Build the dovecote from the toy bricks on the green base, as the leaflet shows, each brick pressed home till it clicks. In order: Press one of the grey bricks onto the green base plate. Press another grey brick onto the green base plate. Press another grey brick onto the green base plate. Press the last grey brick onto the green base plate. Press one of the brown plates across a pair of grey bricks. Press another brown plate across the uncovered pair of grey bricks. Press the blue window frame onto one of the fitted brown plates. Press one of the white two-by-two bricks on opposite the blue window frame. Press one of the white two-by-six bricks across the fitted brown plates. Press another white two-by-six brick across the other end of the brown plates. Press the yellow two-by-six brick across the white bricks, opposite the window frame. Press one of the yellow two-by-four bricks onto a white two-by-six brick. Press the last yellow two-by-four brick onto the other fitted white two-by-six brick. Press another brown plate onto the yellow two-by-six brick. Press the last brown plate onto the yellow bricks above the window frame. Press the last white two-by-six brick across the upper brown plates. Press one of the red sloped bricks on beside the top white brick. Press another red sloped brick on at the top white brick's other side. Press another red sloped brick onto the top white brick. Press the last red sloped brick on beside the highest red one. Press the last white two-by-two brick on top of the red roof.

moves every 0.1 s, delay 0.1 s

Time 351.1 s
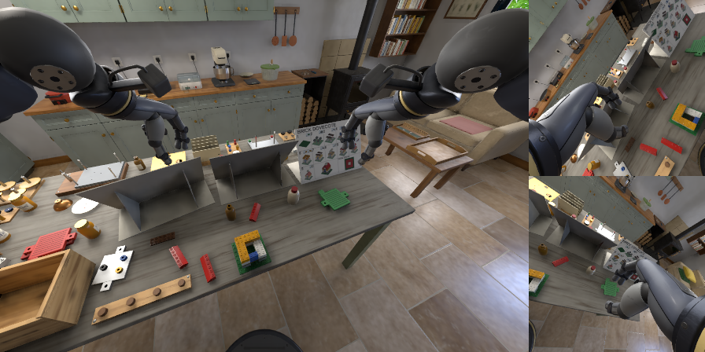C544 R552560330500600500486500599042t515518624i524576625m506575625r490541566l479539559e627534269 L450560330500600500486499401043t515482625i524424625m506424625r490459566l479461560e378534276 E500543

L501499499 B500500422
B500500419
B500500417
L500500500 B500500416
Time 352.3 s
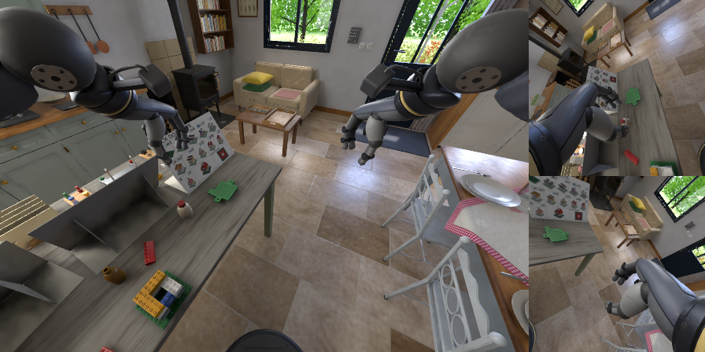C544 R552560330500600500486500599042t515518624i524576625m506575625r490541566l479539559e627534269 L450560330500600499486499401043t515482625i524424625m506424625r490459566l479461560e378534276 E500543

B500500424
B500500428
B500500433
B500500437
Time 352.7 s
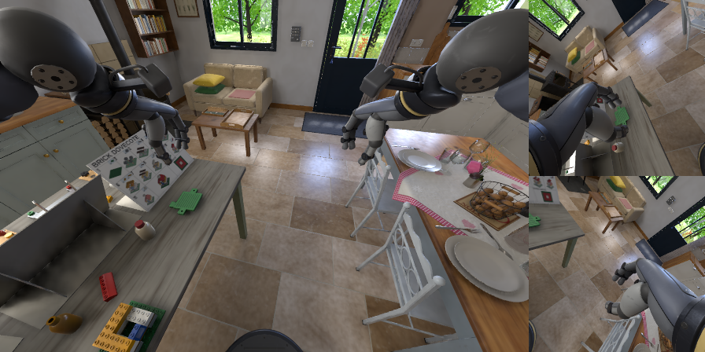C544 R552560330500600500486500599042t515518624i524576625m506575625r490541566l479539559e627534269 L450560330500600499486499401043t515482625i524424625m506424625r490459566l479461560e377534276 E500543

B500500442
B500500447
L499500499 B500500452
B500500458
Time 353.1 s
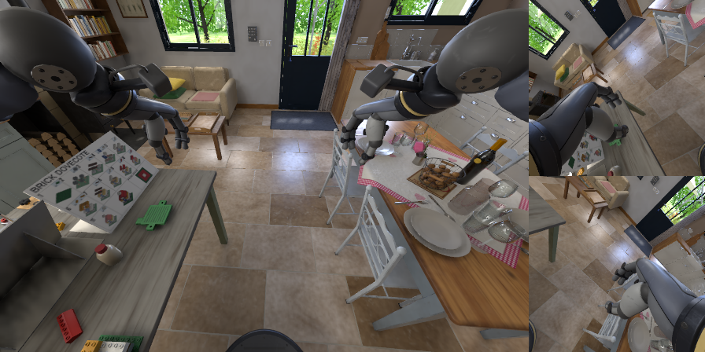C544 R552560330500600500486500599042t515518624i524576625m506575625r490541566l479539559e626534272 L450560330500600500486499401043t515482625i524424625m506424625r490459566l479461560e376534273 E500543

R499499500 B500500464
B500500471
B500500477
R499500500 L499500500 B500500484
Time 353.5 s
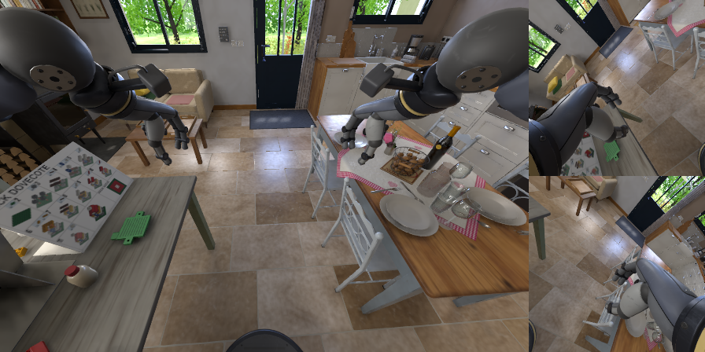C544 R552559330500600500486500599042t515518624i524576625m506575625r490541566l479539559e626534272 L450560330500600500486500401043t515482625i524424625m506424625r490459566l479461560e376534273 E500543

R498500501 L498500499 B500500490
hold
R499500500 L499500500
hold
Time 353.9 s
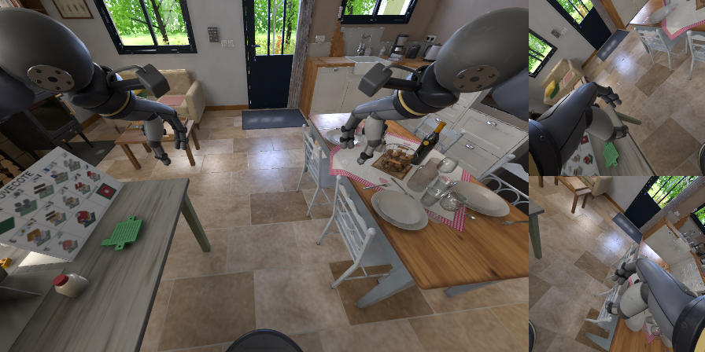C544 R551559331500600500486500599042t515518624i524576625m506575625r490541566l479539559e625534273 L449560330500600500486500401043t515482625i524424625m506424625r490459566l479461560e375534272 E500543

hold
hold
hold
B503500500
B509500500
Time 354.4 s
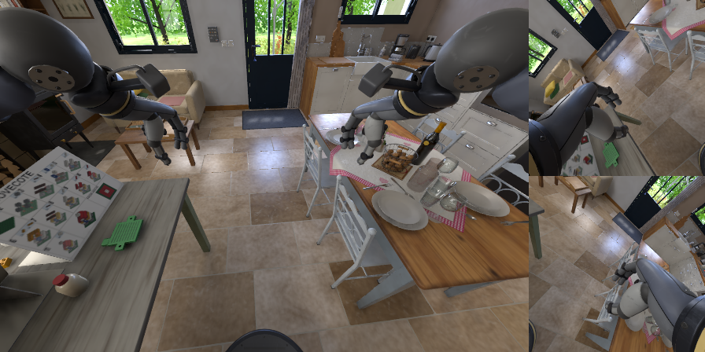C544 R551559331500600500486500599042t515518624i524576625m506575625r490541566l479539559e625534273 L449560330500600500486500401043t515482625i524424625m506424625r490459566l479461560e376534273 E500543

B515500500
B520500500
B525500500
B530500500
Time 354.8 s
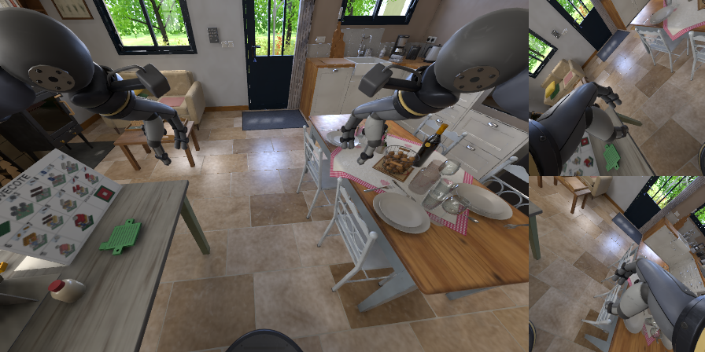C544 R551559331500600500486500599042t515518624i524576625m506575625r490541566l479539559e626534275 L449560330500600500486500401043t515482625i524424625m506424625r490459566l479461560e376534274 E500543

B535500501
B540500501
B544500501
B549500501
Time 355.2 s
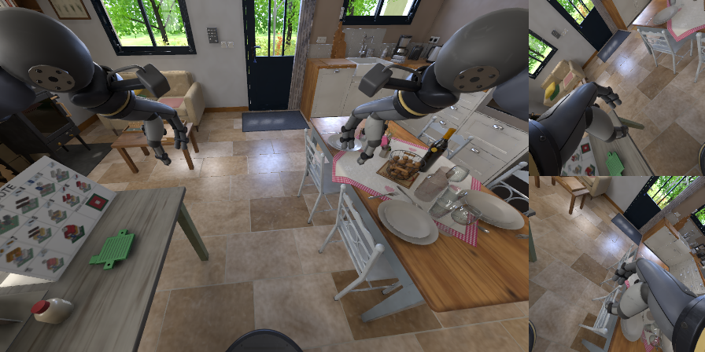C543 R551559331500600500486500599042t515518624i524576625m506575625r490541566l479539559e625534274 L449559330500600500486500401043t515482625i524424625m506424625r490459566l479461560e376534273 E500543

B553500501
B557500501
B560500501
B563500501
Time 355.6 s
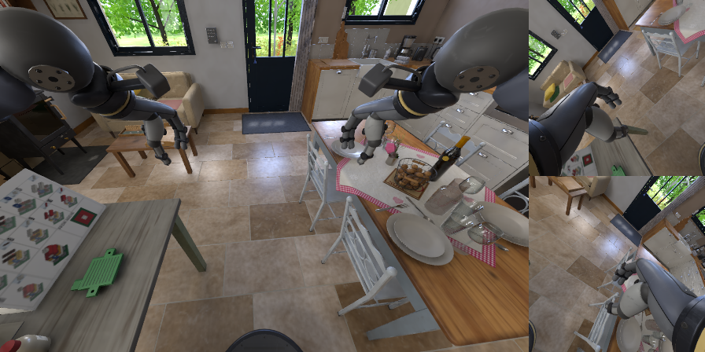C544 R551559331500600500486500599042t515518624i524576625m506575625r490541566l479539559e625534277 L449560330500600500486500401043t515482625i524424625m506424625r490459566l479461560e376534276 E500543

B566500501
B569500501
B571500501
B573500501
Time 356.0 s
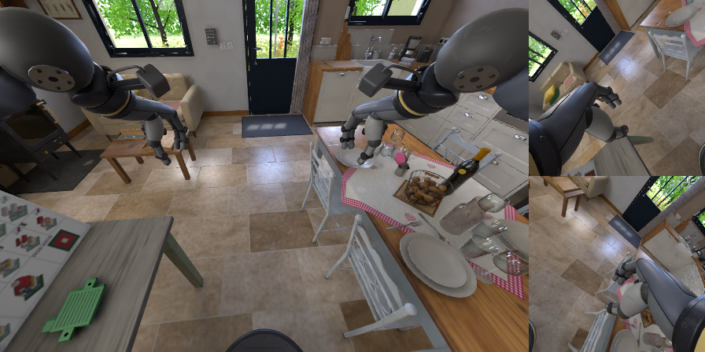C544 R551559331500600500486500599042t515518624i524576625m506575625r490541566l479539559e625534277 L449560330500600500486500401043t515482625i524424625m506424625r490459566l479461560e376534276 E500543

B574500501
B575500501
B575500501
B576500501
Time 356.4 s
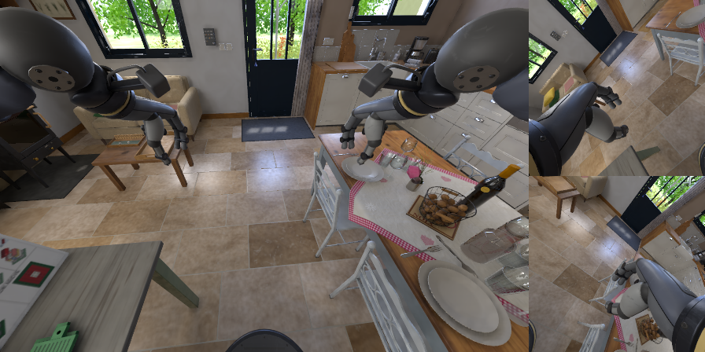C544 R551559331500600500486500599042t515518624i524576625m506575625r490541566l479539559e625534277 L449560330500600500486500401043t515482625i524424625m506424625r490459566l479461560e376534276 E500543

B575500501
B575500501
B574500501
B572500501
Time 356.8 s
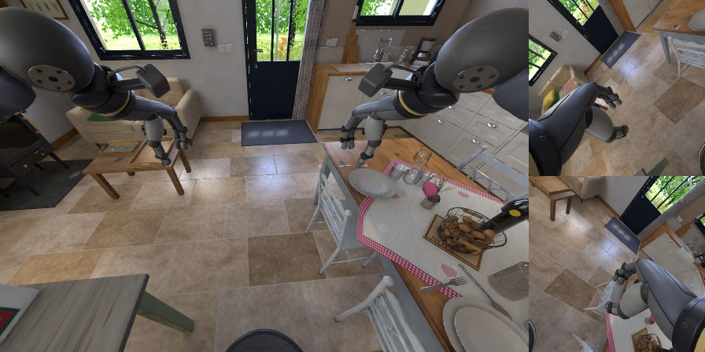C544 R551560331500600500486500599042t515518624i524576625m506575625r490541566l479539559e625534273 L449560330500600500486500401043t515482625i524424625m506424625r490459566l479461560e376534272 E500543

B570500501
B568500501
B565500501
B562500501
